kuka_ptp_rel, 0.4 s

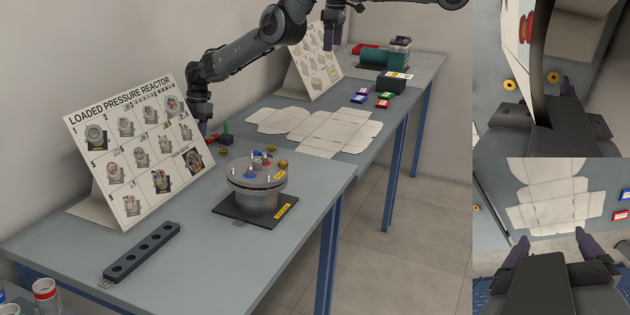R joints -40 12 -7 138 31 -98 -18, 200 -270 1099, 0 0 -100, 0 -100 0, 94. L joints 18 3 -24 47 2 -67 109, 475 204 864, 1 19 -98, 100 -2 0, 40. Torso joints 726. Base. Camera -324 1457 1510, 41 -80 -43, -89 -46 1

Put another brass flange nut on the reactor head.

L: PTP_REL {A1 2.96, A2 -1.46, A3 0.01, A4 -7.01, A5 0.06, A6 3.73, A7 -0.03}
